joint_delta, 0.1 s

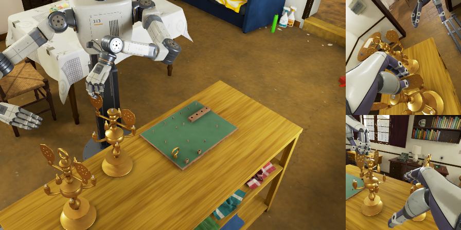R joints 32 63 -13 69 129 -76 -40, 550 -426 1178, 2 69 -72, 79 44 44, 96, tips 15 -12 123, 21 106 124, 4 106 125, -13 107 122, -28 104 102. L joints 79 3 -63 87 59 -78 26, 545 -160 1235, 4 -6 -100, -63 77 -8, 0, tips 15 -41 124, 24 -55 125, 6 -54 126, -10 -43 56, -22 -42 51. Torso joints 844. Base. Camera 1721 -324 2156, -68 31 -66, 38 93 4

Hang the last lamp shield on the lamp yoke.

R500500500499500499499500 L502495493493503503477501t502488495i499506498m500506496r500500500l500500500 B500500500
